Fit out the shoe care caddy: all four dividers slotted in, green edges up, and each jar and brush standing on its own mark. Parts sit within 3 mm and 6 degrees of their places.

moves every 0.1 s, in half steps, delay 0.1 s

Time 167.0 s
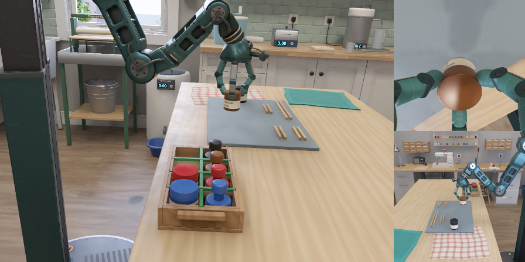C521 R527564505500600500406500467043t500471653i526515653m474515652e461548508

R482472413500522500500
R475480401500526500500
R475484396498526499500
R472492398498526501500
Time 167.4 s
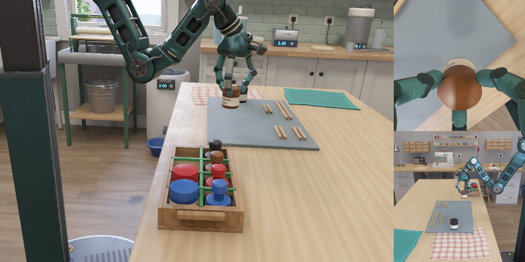C521 R524558488500600500402500482043t500471653i526515653m474515652e462547501

R472496400499526502500
R470498399500526500500
R468498398498526499500
R464498397498526499500
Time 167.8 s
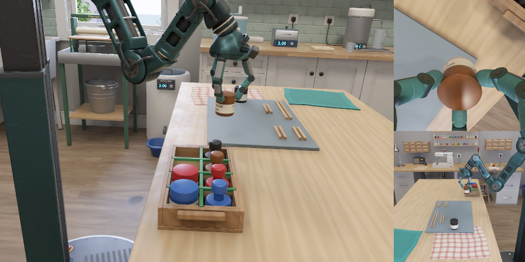C521 R518557466500600500400500502043t500471653i526515653m474515652e460545491

R461498399498526499500
R460498402498526499500
R460498402498526501500
R458502404498526501500
